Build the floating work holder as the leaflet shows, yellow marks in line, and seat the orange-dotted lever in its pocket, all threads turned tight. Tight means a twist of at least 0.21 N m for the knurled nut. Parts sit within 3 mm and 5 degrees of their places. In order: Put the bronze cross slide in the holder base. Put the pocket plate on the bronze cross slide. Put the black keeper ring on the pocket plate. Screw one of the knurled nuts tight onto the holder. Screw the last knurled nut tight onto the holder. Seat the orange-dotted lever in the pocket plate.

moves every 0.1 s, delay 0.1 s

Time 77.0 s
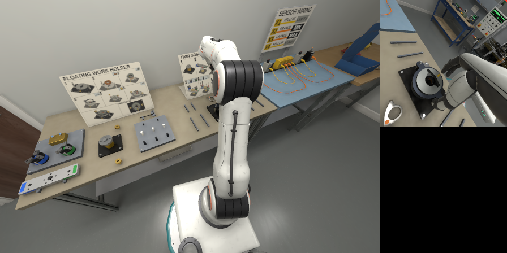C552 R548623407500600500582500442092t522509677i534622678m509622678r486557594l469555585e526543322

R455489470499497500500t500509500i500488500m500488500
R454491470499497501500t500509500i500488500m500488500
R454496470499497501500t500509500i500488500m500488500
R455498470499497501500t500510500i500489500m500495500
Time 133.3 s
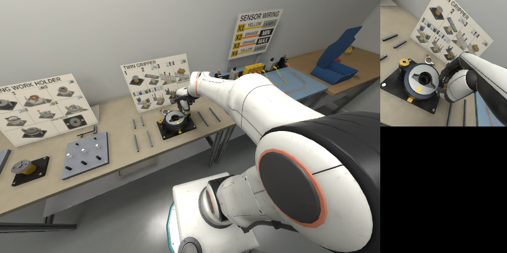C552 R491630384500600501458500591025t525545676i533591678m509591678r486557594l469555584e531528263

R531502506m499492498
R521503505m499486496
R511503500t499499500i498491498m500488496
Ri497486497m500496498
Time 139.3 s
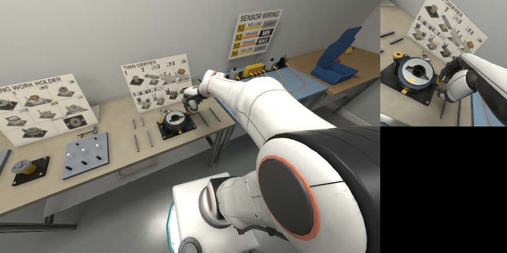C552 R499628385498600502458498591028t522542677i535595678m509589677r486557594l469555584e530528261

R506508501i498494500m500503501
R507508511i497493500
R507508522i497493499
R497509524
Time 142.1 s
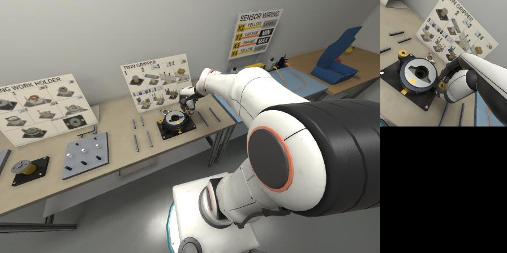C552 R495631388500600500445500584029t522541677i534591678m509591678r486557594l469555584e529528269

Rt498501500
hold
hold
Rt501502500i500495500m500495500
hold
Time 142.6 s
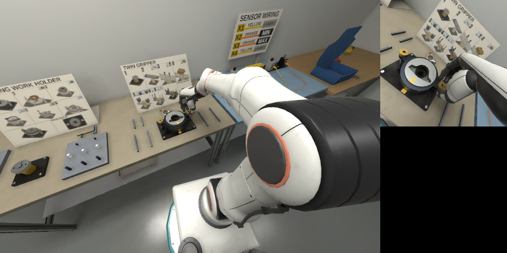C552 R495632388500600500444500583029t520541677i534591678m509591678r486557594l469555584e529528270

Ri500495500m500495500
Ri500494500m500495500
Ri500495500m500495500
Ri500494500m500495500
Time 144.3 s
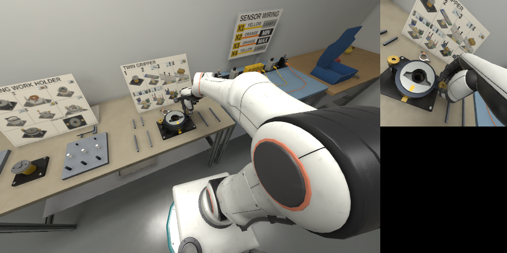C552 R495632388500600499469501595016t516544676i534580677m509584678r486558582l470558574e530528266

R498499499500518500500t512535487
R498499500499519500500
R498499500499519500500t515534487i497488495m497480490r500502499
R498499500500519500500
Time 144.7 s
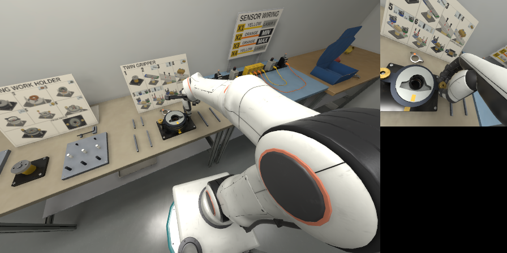C552 R495632388499600500495500600016t513545676i534578677m510585678r486560580l469559572e531528265

R498499500500519499500t518534487m498479490
R498499500500516499500
R498499500500509500500
Rt520534488m498478490
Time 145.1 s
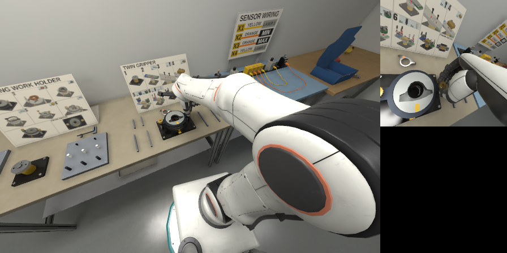C552 R495632388500600501520499598015t512545675i534578677m510586678r486561580l469559572e531528267

R500500500500500500500
Rt521535488
hold
Rt522535487i496488495
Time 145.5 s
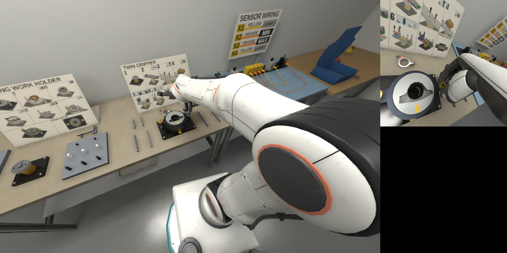C552 R495632388500600501521499598015t513545675i534578677m509586678r486561580l469559572e531528267

hold
Rt516531490i497489496m498480491
Rt492506498i500497499m499491496
Rt484478507i502503501m501503501
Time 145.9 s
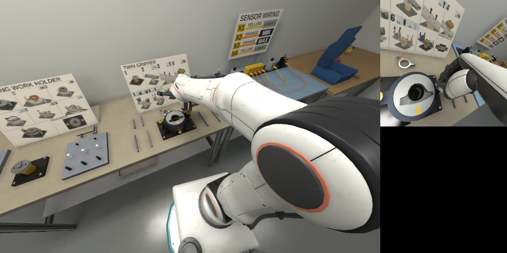C552 R495632389500600501521499598000t537565670i532575676m508583678r486561580l469559572e531528268

R501500495t484476507i502503500m501505501
Rt484476507i501502500m501505501
Rt488477505i500502499m500504500
Rt488490500i500504500m500504499
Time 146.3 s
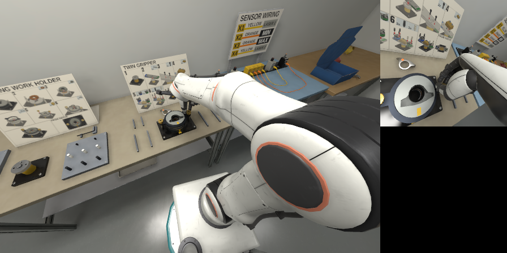C552 R494632389500600501522499598013t529549676i534580677m509587679r486561580l469559572e531528268

Rt493491500i500513501m500509499r500497504l501498505
Rt497494500i500514501m500510499r500497509l500498504
Rt502497500i500511501m500506500r500499507l501497508
Rt504500500r500499504l500499505
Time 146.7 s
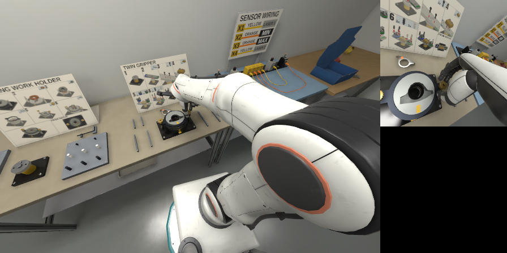C552 R495632388500600501522499598037t517535676i534591677m509596678r486558584l469558576e531528268

Ri499502501r500500503l500500504
Rm500499500r500500503l500500502
R501495500r500500503l501500502
R501489500r500500503l501500502
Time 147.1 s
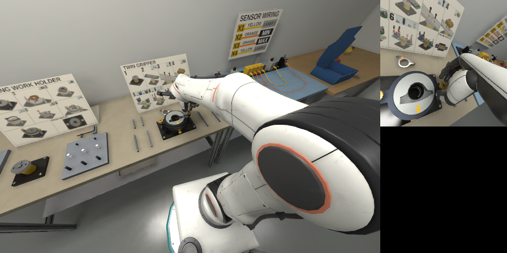C552 R495632388500600501522499598041t521535676i533597678m509598678r486558590l469557581e531528268

R501483499r500500503l501500502
R500481499r500499502l500499502
R500486500
hold
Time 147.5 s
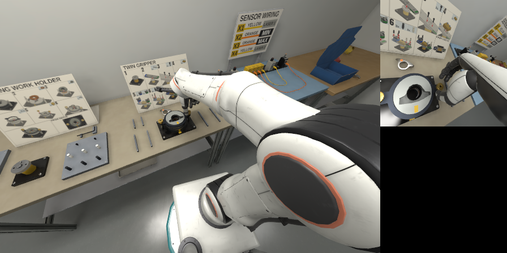C552 R495626388500600501522499598040t521535676i533597678m509597678r486558593l470556584e532528265

hold
Rl501500500
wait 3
R501500500
hold
hold
R501499499
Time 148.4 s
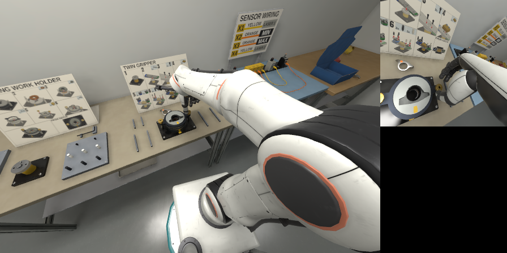C552 R495625388500600501522499598040t521535676i533597678m509597678r486557593l470555584e532528265

Rt500498501i500505501m500498499
Rt500485503i498519503m499483488
Rt501471503i494532502m498469464
Rt501458499i491540498m499471445
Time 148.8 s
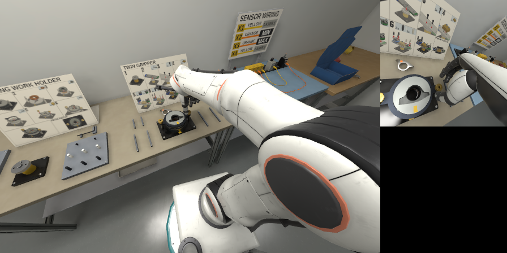C552 R495625388500600501522499598050t521527678i532610681m508586670r486557593l470555584e532528265

Rt501468497i492532495m500483449
Rt500477496i497518496m501495471
Ri497507498m501497489
Rm501500492
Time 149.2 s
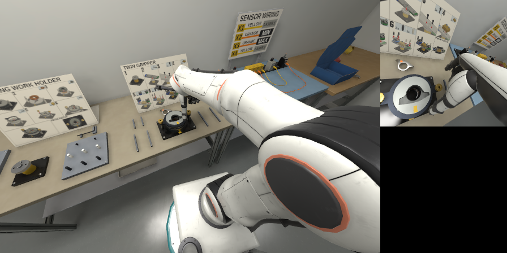C552 R495625388500600501522499598096t522487676i524648677m508561612r486557593l470555584e532528265

Rt500505501i498499500
R493501503501499500500t500512501i499495501
R482503507502498500500t500516501i499491501
R470505512504498499500t500513500i500490500
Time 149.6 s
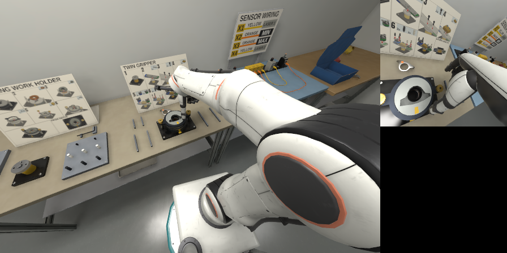C552 R493625389500600502521498598086t522494677i522640679m509562606r486557593l470555584e532528266

R460507517506497499500t500512500i500494498
R454509519506496499500t500513500i500497498
R452509520507496499500t500514500i500495499
R452512519507495500500t500512500i500490500
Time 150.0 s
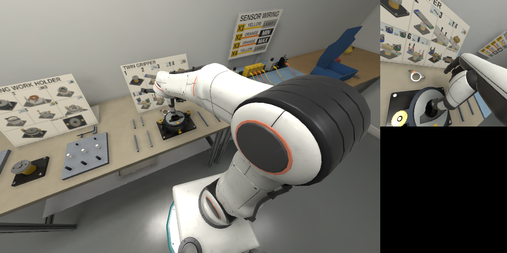C552 R476628397502600509516490598065t522510677i521631678m509562606r486557593l470555584e527528276

R454518518508495501500t500510497i500488500
R462533515508496500500t503509492i500488500
R473540511507496500500t502509485i500488494
R485533505505497501500t501506487i500488488
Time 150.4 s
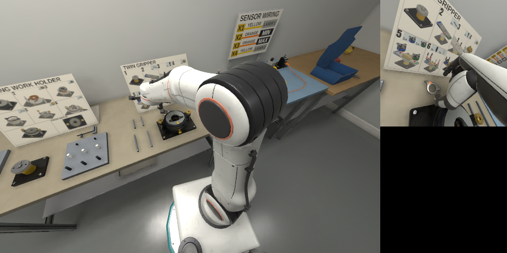C552 R459636405503598518511482598046t522523673i522618678m509562606r486557593l470555584e516530289

R495525501t500503491i500494491
R500515500t500501496i500496491
R502506499501500501500t500502497i500498497
Rt500500499i501497493
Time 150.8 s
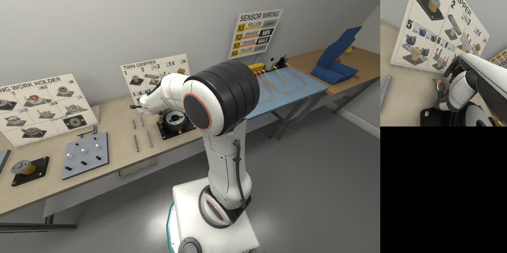C552 R455648406502598522508478597033t523529659i522605665m509562606r486557593l470555584e510532295

hold
Rt500499500
R501499500
hold
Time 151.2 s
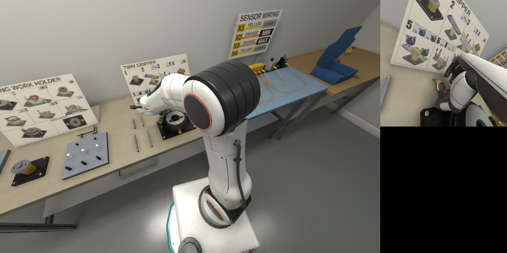C552 R455647406502597522508477597031t523530658i523603660m509562606r486557593l470555584e510532295

R502498500
hold
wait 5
R501500500
R503502502500502500500
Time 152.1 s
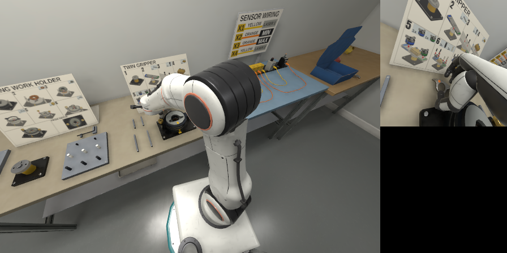C552 R455647407502597522508477597032t523529658i523603660m509562606r486557593l470555584e510532295

R504503503500503500500
R503503502500503500500
R503504501
R502505500501501500500
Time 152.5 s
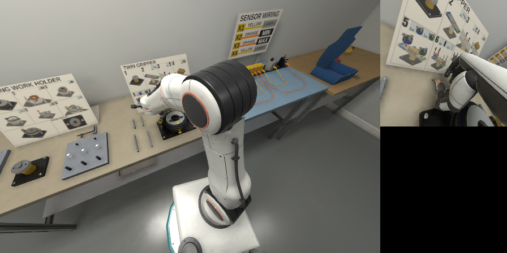C552 R456649408502597522511478597032t523529658i523603660m509562606r486557593l470555584e509533297

R502505500
R501505499
R501505499
R501499499
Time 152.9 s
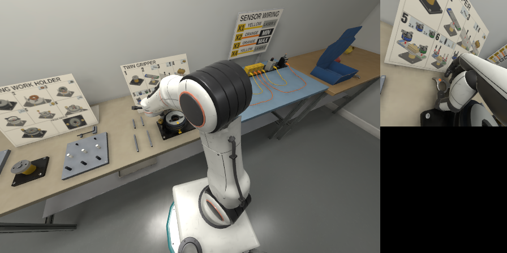C552 R456651408503597523512477596032t523529658i523603660m509562606r486557593l470555584e508534298

hold
hold
hold
hold
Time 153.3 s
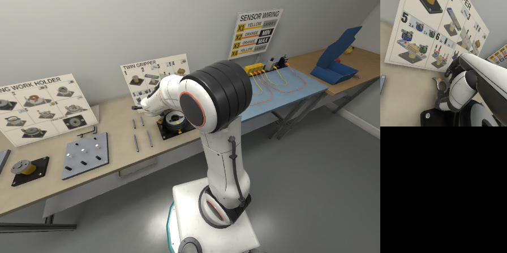C552 R456651408503597523512477597031t523530658i523603660m509562606r486557593l470555584e508534298

hold
Rt500501498i500499498
Rt501505497i501495497
R501499500500500500500t501505497
Ri501496498
Ri500495499
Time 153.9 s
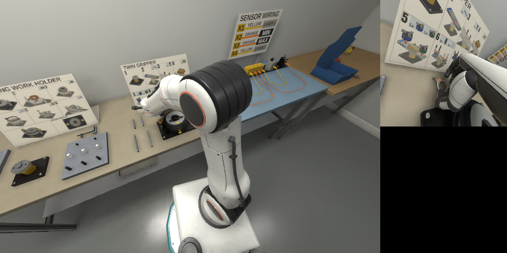C552 R456651408503597522512477597025t523534655i524599657m509562606r486557593l470555584e508534298

Rt500501500i500495500
Rt500503500i500495500
Rt501505500i501495500
Ri501495500
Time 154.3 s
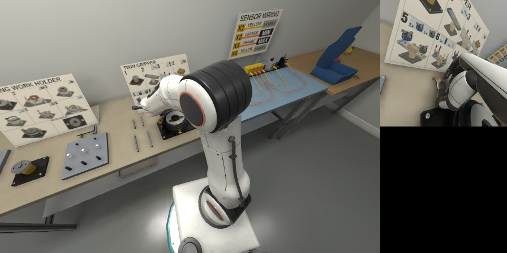C552 R456651408503597523512477597021t523536655i524594656m509562605r486557593l470555584e508534298

Rt501504500i501495500
Ri500495500
Rt500503500i500495500
Rt500503500i500495500
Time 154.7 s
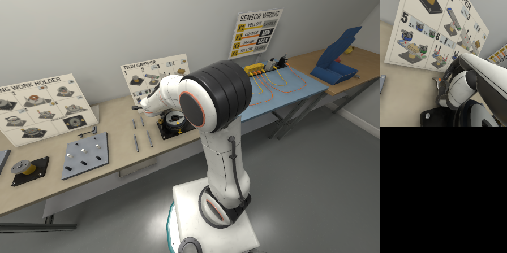C552 R456651408503597523512477597012t525541655i525588657m509562605r486557593l470555584e508534298

Rt500504500i501495500
Rt500504500i501495500
Rt500504500i501495500
Rt500504500i500495500
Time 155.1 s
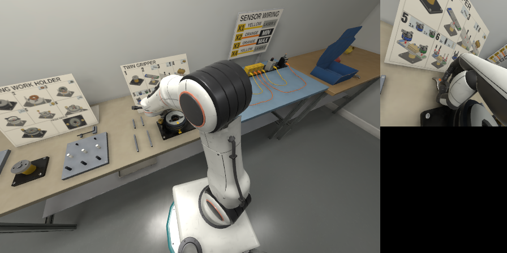C552 R456651408503597523512477597005t525546655i526582657m509561605r486557593l470555584e508534298

Rt500504500i500495500
Rt500504500i500495500
Rt500505500i501495500
Rt500505500
